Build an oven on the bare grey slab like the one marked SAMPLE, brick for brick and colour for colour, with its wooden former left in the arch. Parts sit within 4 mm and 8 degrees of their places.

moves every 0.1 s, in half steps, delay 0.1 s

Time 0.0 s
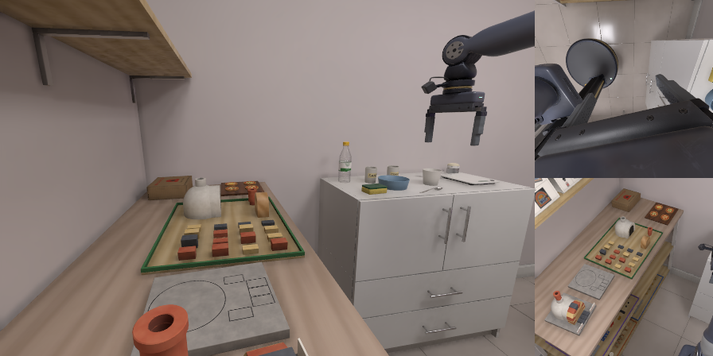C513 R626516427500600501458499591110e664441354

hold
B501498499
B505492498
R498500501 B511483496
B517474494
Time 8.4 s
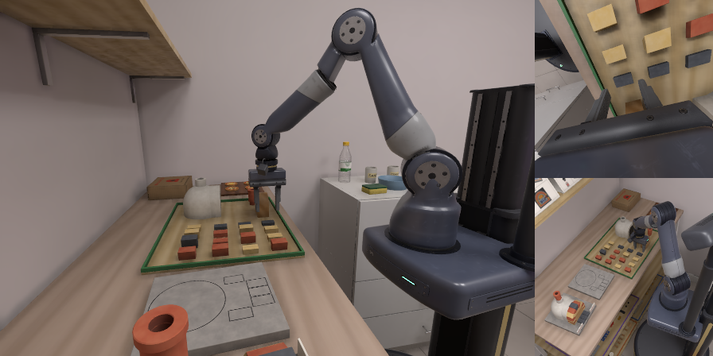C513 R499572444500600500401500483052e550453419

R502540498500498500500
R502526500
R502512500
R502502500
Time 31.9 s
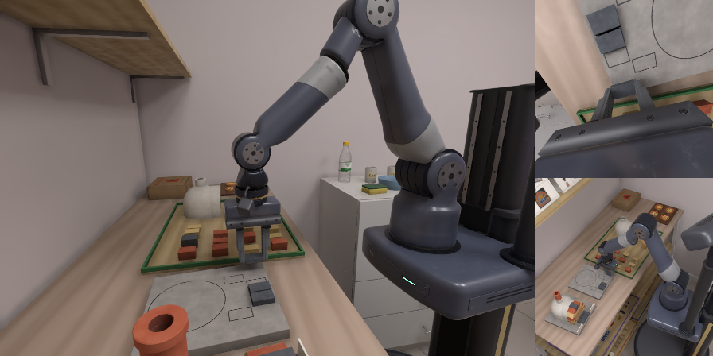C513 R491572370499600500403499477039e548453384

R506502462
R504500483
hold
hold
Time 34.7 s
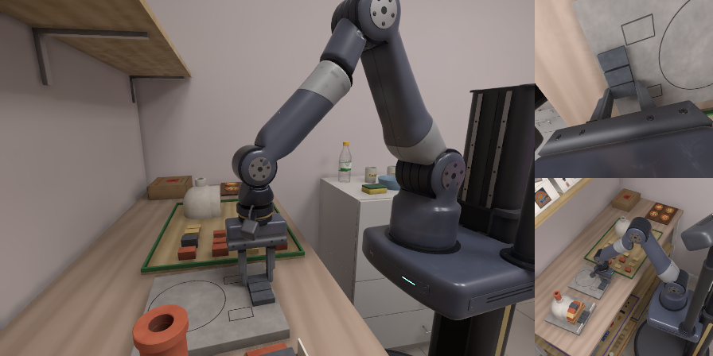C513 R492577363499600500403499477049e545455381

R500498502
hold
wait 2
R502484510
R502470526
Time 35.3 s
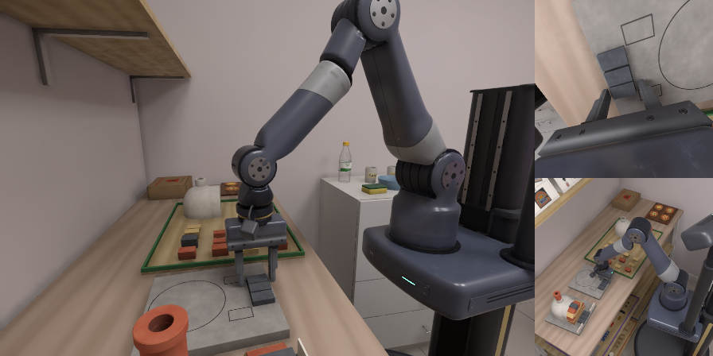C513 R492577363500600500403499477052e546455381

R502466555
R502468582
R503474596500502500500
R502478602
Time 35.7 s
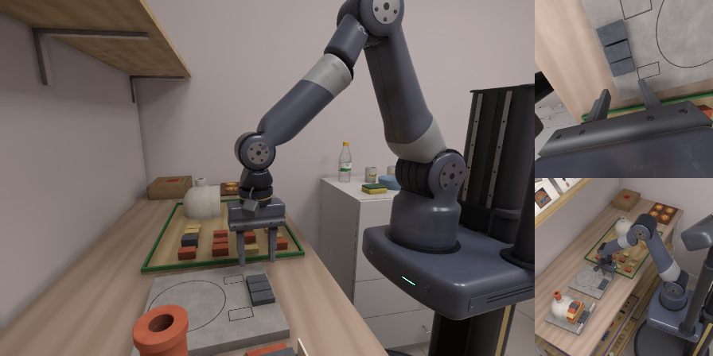C513 R492570376499600499403499477052e551450390

R502484602502502500500
R501486604
R500486602
R501488604500502500500
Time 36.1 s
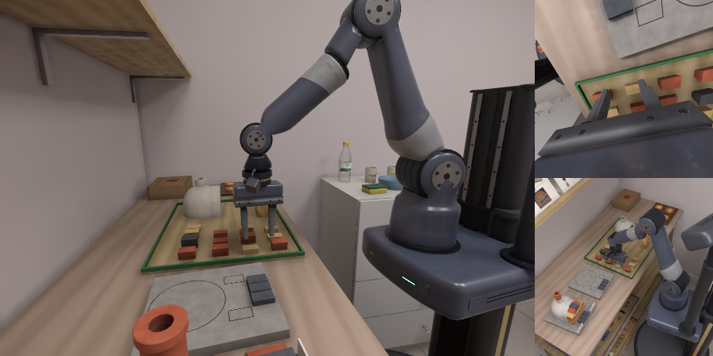C513 R493567399499600500402499478052e553449399

R502488600
R502488602502502500500
R502488602502502500500
R500490602
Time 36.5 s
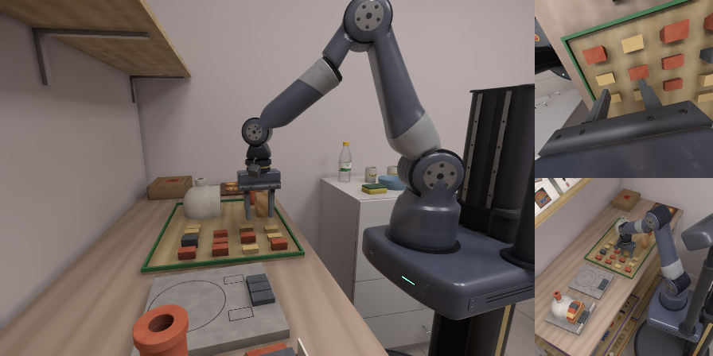C513 R493564422500600500402500480052e554449408

R501488604500502502500
R500488600502504502500
R500488602
R502488600500502500500
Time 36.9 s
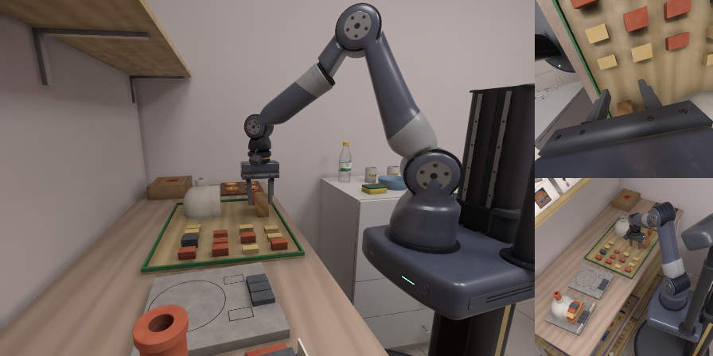C513 R493561445499600500402499481052e553451418

R500488594500502500500
R500490584
R502492563
R501494541
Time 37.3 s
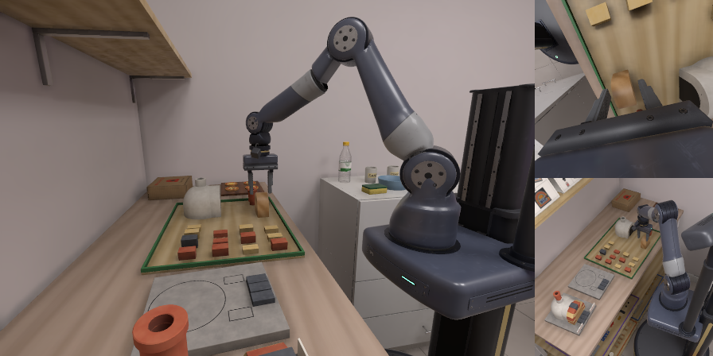C513 R493559464499600500402499482052e552454426

R500498518
hold
hold
hold
hold
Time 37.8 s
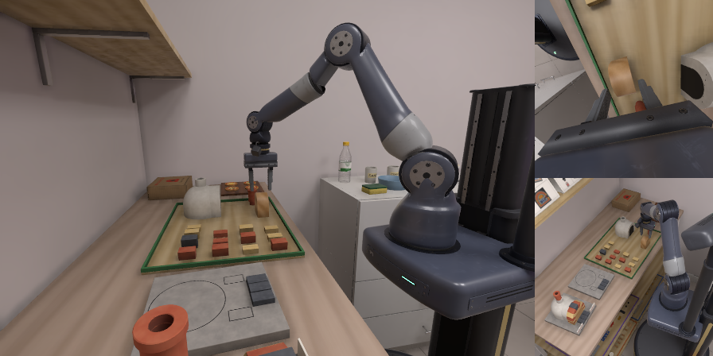C513 R493559468499600500402499482052e552455427

hold
R502498498
R501498496
hold
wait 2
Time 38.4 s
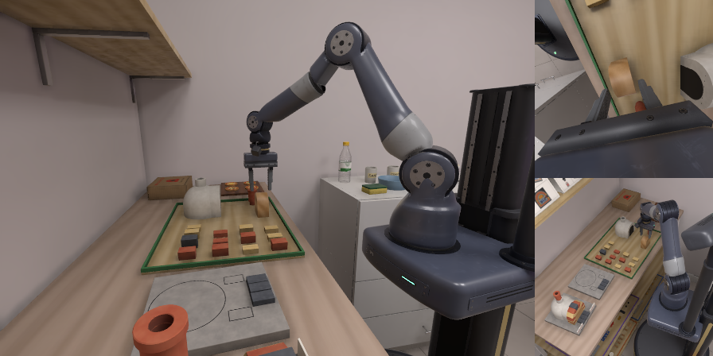C513 R493559468499600500402499482052e552455427

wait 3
R502512500500502500500
R502524500
R502532502
R502534502
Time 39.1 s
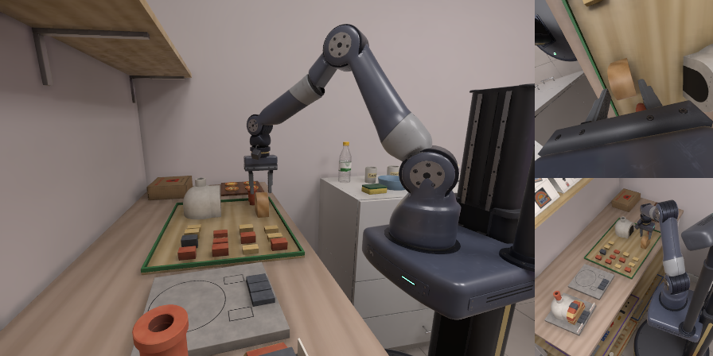C513 R493563468499600500401499483052e550456428

R502528500
R502516500
R502506500
hold
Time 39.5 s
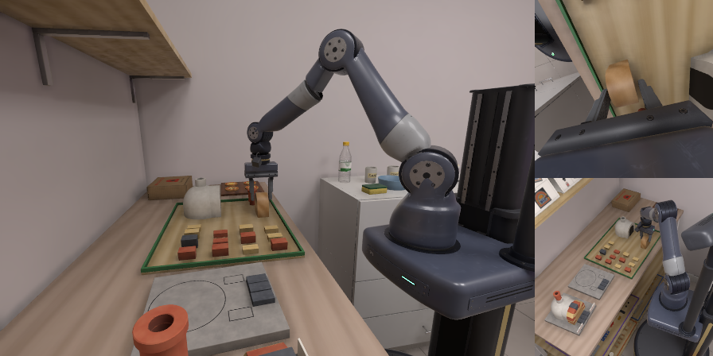C513 R493568468499600500401499483052e549458429

hold
R502500500500500500484
hold
hold
R500498498
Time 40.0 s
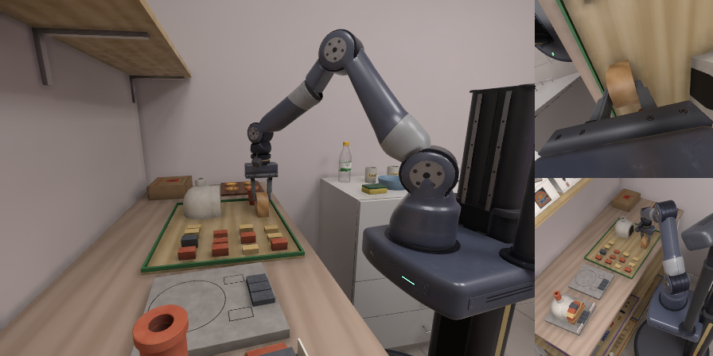C513 R494568468499600500401499483040e549458429

R500498498500500500493
hold
hold
R502498500500500500504
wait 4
R501482494
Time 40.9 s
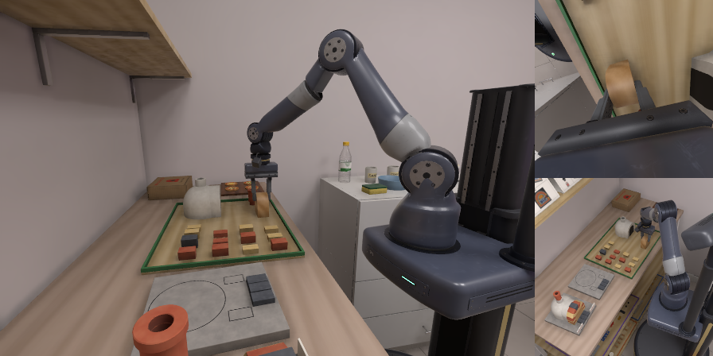C513 R494568468500600500401500483039e549458429

R498466482
R496458454500498500500
R494458426
R493468405
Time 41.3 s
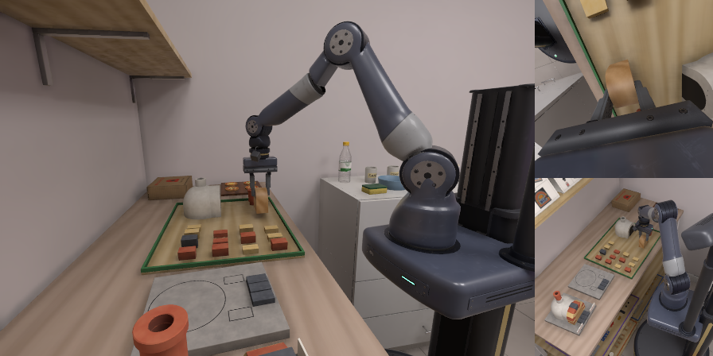C513 R492560458500600500402500482039e552453423

R492480399500498500500
R492490397
R492496397
R492498399498498500500
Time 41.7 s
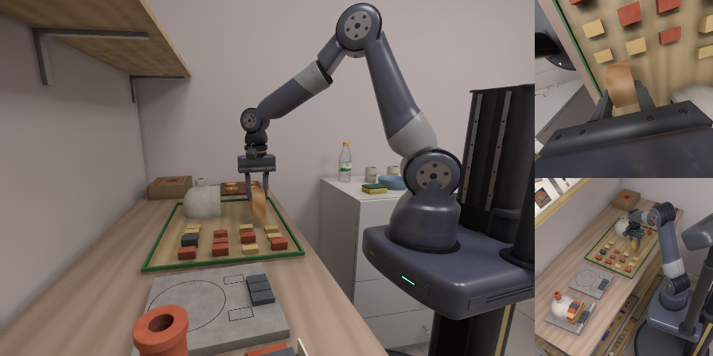C513 R490557436500600501402500482039e555449412

R492498397
R492498399500498500500
R492498399
R492498397498498500500
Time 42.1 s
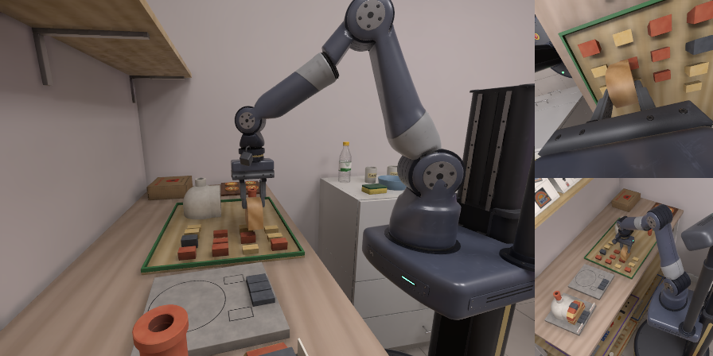C513 R488557413500600501402500480039e555448403

R492498397498498500500
R492498399
R491498395500498500500
R492498397
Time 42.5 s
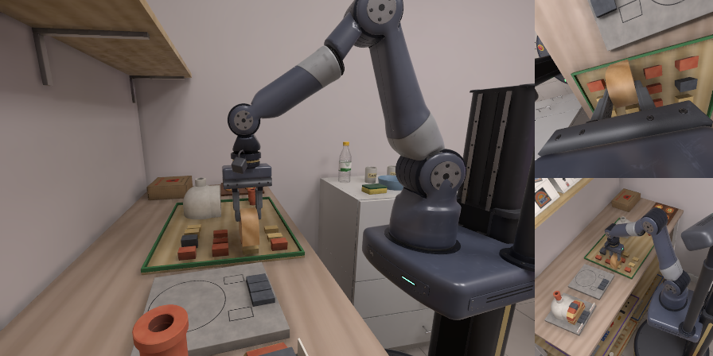C513 R486557390500600501402500479039e554449395

R492498397498498500500
R492500397498498500500
R490500400498498500500
R492504408
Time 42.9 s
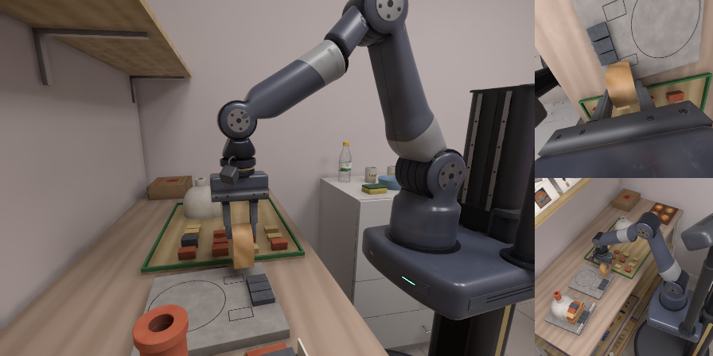C513 R484557368499600500403500478039e551451386

R494506415498498500500
R497510439
R500510465
R501506487
